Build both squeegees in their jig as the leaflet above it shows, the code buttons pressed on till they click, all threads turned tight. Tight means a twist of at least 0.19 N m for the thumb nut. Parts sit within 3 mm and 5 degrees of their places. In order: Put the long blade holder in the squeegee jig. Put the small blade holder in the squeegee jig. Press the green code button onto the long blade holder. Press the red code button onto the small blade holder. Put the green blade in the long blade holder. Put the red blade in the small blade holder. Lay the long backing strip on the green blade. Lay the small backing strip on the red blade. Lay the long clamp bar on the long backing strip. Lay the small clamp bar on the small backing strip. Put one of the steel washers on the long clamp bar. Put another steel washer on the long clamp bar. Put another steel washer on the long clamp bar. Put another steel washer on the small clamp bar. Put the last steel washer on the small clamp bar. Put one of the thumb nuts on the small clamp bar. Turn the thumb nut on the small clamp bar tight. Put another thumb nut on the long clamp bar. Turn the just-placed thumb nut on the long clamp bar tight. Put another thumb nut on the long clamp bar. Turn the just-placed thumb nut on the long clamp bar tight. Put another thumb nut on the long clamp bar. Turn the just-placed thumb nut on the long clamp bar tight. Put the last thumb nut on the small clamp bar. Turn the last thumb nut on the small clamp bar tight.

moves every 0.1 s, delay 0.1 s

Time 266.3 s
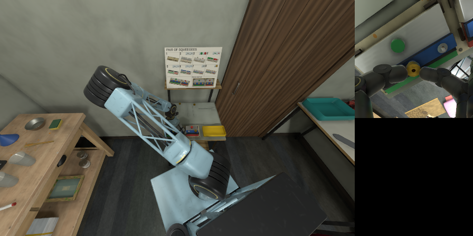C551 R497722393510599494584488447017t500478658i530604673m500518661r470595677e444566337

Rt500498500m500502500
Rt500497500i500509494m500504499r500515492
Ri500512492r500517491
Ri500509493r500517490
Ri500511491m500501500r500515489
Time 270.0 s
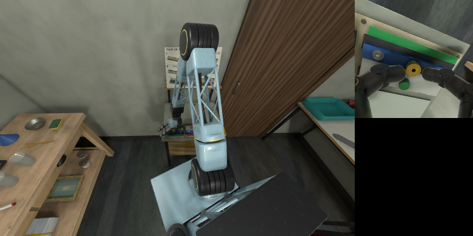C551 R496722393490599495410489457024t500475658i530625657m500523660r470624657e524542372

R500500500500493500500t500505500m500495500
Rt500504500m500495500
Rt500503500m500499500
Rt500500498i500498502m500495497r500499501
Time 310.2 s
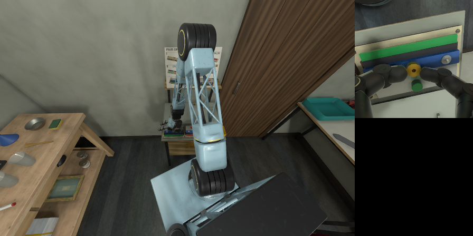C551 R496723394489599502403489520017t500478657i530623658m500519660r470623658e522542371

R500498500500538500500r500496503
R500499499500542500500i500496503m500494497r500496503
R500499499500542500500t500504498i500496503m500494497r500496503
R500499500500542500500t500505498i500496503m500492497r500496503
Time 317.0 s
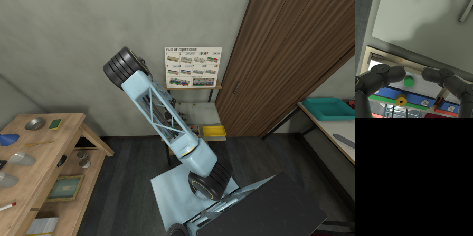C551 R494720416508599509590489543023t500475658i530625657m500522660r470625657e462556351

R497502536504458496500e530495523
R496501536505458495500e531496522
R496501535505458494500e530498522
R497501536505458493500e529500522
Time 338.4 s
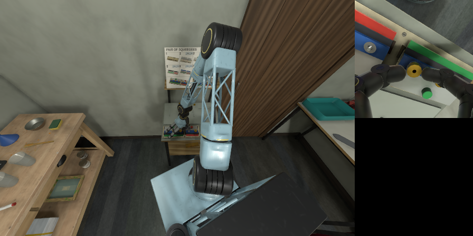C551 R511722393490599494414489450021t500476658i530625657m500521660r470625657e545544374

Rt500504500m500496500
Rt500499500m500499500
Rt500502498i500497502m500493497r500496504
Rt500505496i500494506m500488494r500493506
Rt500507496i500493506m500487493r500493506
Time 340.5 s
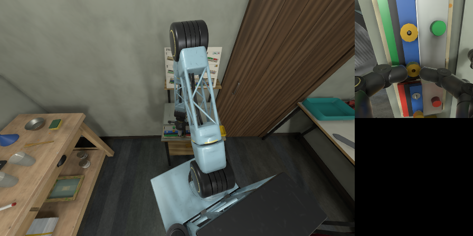C551 R512722394502599511521489597017t500478658i530595676m500519661r470595676e513540367

R499500500500539499500
R499500500500525499500
hold
hold
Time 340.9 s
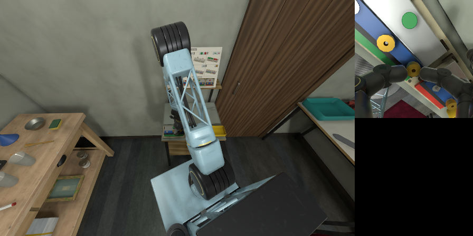C551 R512722393508599508569489572017t500478658i530594676m500518661r470595676e499541363

hold
Rt500504498m500494497
Rt500501500m500499500
Rt500499500m500501500
hold
Rt500498500m500502500
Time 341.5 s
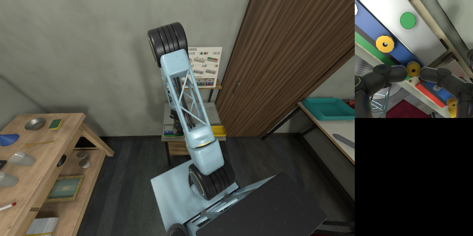C551 R512722393508599508569489572017t500478658i530594676m500519661r470595676e497541362

R500500500t500498500m500502500
Rt500496500m500503500
Rt500498500i500510495m500503500r500510495
Rt500499500i500517491r500517491
Ri500517491m500501499r500517490
R500500500500493500500i500516489r500516489
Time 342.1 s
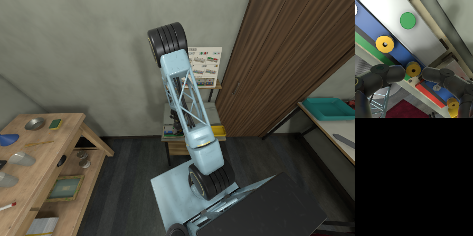C551 R512722393508599508569488572024t500475658i530603672m500523661r470603672e497541362

R500501500500478500500i500514489r500514489
R501501500500465501500i500511491r500511491
R501500501500457501500i500507494
R501499501500453501500r500504497
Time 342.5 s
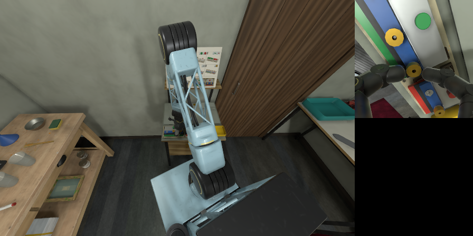C551 R512723393505599510540489591024t500475658i530622659m500523660r470622659e505540365

R500499500500451501500i500502499
R500500500500450501500
R501500500500450501500
R500500500500450501500
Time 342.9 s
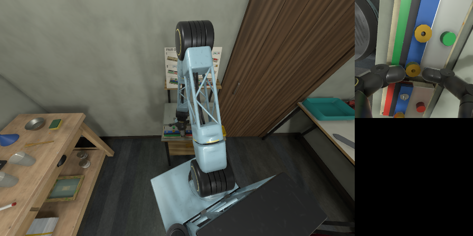C551 R511723394497599511471489595024t500475658i530625656m500523660r470625657e519540368

R500500500500451501500
R501500500500451500500
R501500501500451500500
R500500501499451500500
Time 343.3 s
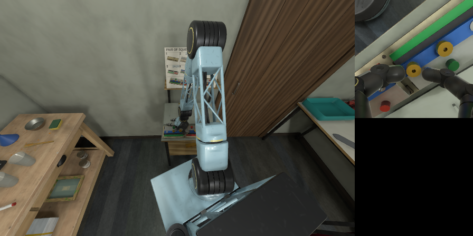C551 R511723393491599507415489552024t500475658i530625657m500523660r470625657e529540371

R500500501499451501500
R500500500499451501500e526506506
R500500500500451501500
R500500500500453500500t500502500m500499500
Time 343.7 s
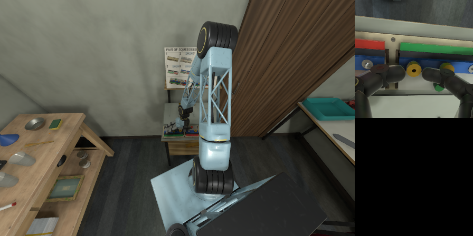C551 R511723394489599498402489483024t500475658i530625657m500523660r470625657e540542373

R500500500500468500500t500505500m500495500
Rt500505500
Rt500504500m500495500
R500500500t500503500m500497500
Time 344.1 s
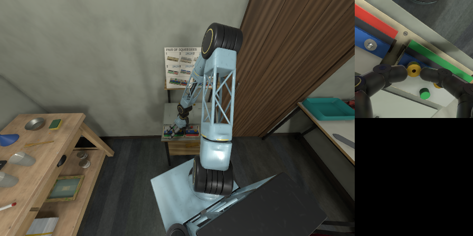C551 R511723393490599494415489448017t500478658i530625657m500519660r470625657e545544374

Rt500501498i500499501m500496498r500498502
R500501500500502500500t500502498i500496503m500494497r500493506
R500500500500518500500t500504498i500494505m500491496r500493506
R500499500500537500500t500505498i500493505m500491496r500492506
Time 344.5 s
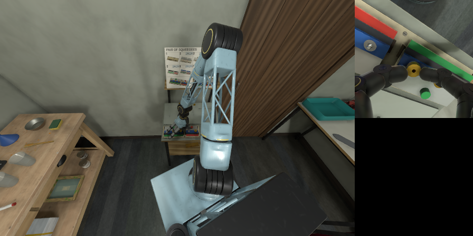C551 R511723393490599495413489451016t500479658i530622660m500519660r470621660e545544374

R500499500500548500500i500492506m500491496r500492506
R500499500500550500500t500506497i500492506m500490495r500492506
R500500500500550500500i500492505m500489495r500492505
R500500499500550500500t500507497i500492505m500488494r500492505
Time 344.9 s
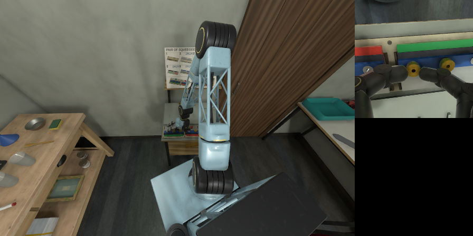C551 R511722394488599501401488507015t500479658i530614665m500518660r470613666e538542372

R500500499500549499500i500492505m500489494r500492505
R500500499500549499500t500506497i500492505r500492505
R500500500500550500500i500492505m500490495r500493504
R500500500500550500500t500505497i500492504
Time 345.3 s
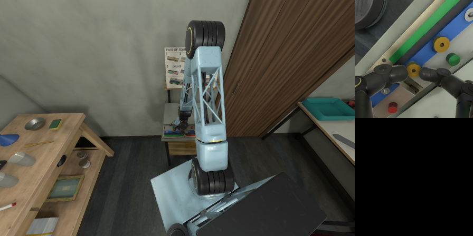C551 R512722394493599509437488577015t500479658i530603672m500518660r470602673e528540370

R500500500500549500500m500491495r500497501
R499500499500549499500t500505498i500496502r500497501
R499500499500549499500i500497501r500497501
R499500499500549499500r500497501
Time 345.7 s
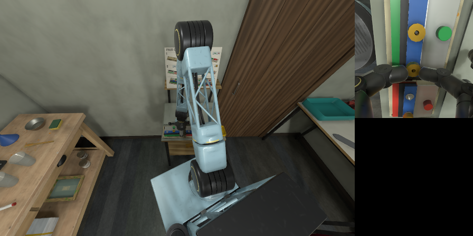C551 R512722394500599512504488599015t500479658i530596676m500518661r470597675e518540368

R499500499500546500500m500492496
R499500499500542500500
R499500500500532500500
R499500500500517499500
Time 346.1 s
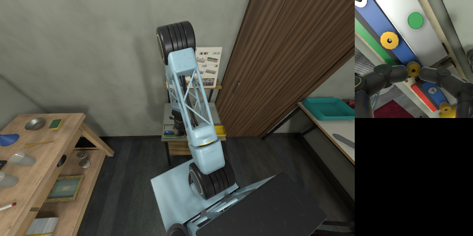C551 R512722393507599509563489577015t500479658i530594676m500518661r470595676e503540364

Rt500504498
hold
R500500500500499500500
hold
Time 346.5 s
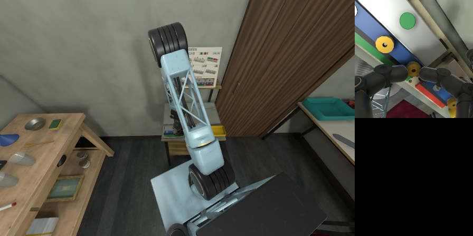C551 R512722393508599508569488571015t500479658i530594676m500518661r470595676e497541363

hold
Rt500502499m500495498
Rt500501500m500499500
Rt500499500m500501500
hold
Rt500498500m500502500
Rt500498500i500502499m500502500r500502499
Rt500496500i500515492m500504500r500515492
Rt500497500i500520489r500517491
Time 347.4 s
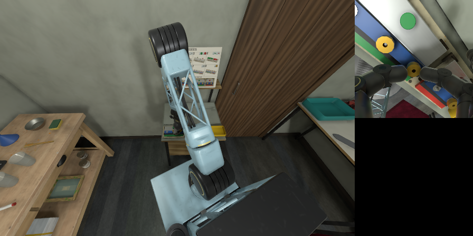C551 R512722393508599508569488572018t500478658i530595676m500520661r470595676e497541363

Ri500520488m500502499r500516490
Ri500516489r500515489
R500500500500493500500i500511492r500513490
R501501500500478500500i500507494r500509494
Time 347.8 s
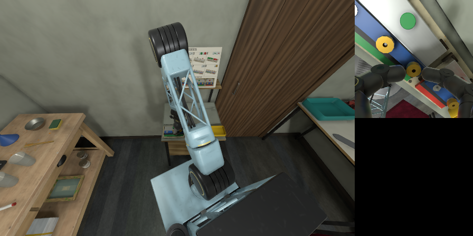C551 R512722394508599508569488572023t500475658i530617663m500522660r470614665e497541363

R501501500500465500500r500505496
R501500500500457501500i500503498r500502498
R500499500500452501500i500504496
R501499501500450501500i500502498
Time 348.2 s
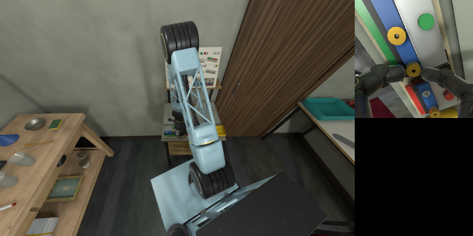C551 R512723393504599511532488594024t500475658i530622659m500522660r470624658e509540366

R500500501500450501500i500501499
R500500500500451501500
R500500500500451501500
R501500500500451501500
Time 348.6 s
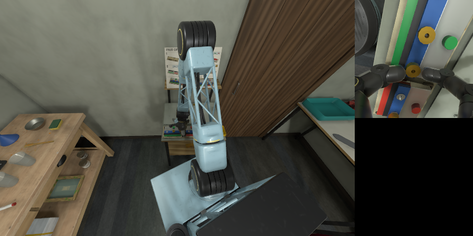C551 R512723394496599511462488592024t500475658i530625657m500522660r470624657e522540369

R501500500499450500500
R501500501499450500500
R500500501500451501500
R500500500500451501500
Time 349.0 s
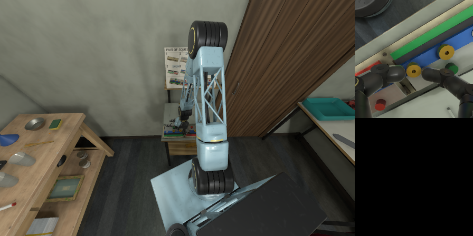C551 R511723394490599505411489543024t500475658i530625657m500522660r470624657e532541371

R500500500500451501500e523506505
R499500501500451500500
R499500500499453500500t500502500m500499500
R501500500499468500500t500505500m500495500
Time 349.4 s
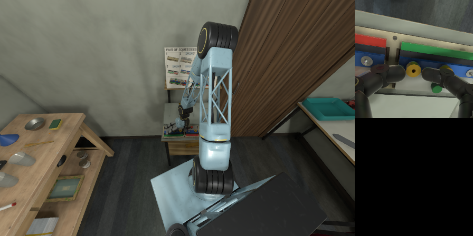C551 R511723394489599498404489475024t500475658i530625657m500522660r470624657e542543373

Rt500505500
Rt500505500m500495500
R499500500500501500500t500499500m500499500
Rt500502498i500498502m500495497r500498502
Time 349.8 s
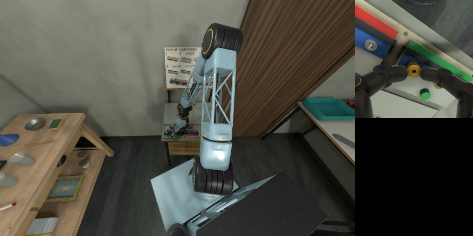C551 R511723394490599494415489449017t500478659i530625657m500519660r470624657e546544374

Rt500505496i500493506m500490494r500495505
Rt500507496i500493506m500487493r500493506
R500500500500502500500i500492506r500492506
R500499500500518500500t500508496i500492506m500486493r500492506
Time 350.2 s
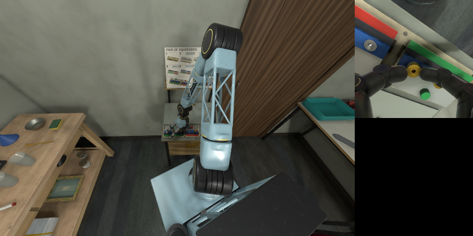C551 R511723393490599494415489449017t500478658i530619661m500519660r470621661e545544374

R500499500500537500500i500492506r500492506
R500499500500548500500i500492505r500492505
R500499500500550500500i500492505r500492505
R500499500500550500500i500492505m500487493r500492505
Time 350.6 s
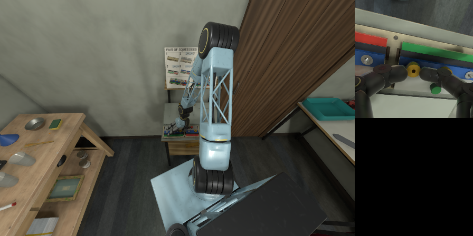C551 R511723394488599498401488489017t500478658i530610668m500518660r470610668e541542373

R500499500500550499500i500492505m500488494r500492505
R500499500500550499500t500507496i500492504r500492505
R500499500500549499500i500495502r500494503
R500499499500549500500i500497501m500489494
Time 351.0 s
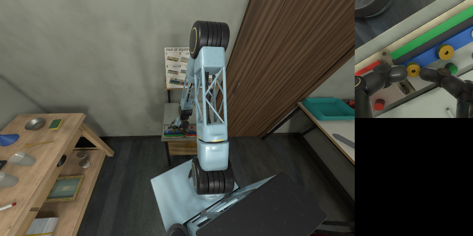C551 R511723394491599506419489558016t500478658i530600674m500518660r470601674e531540371

R500500499500549500500i500496501
R500500499500550499500r500498501
R500500499500549499500t500506497r500498501
R499500499500549499500
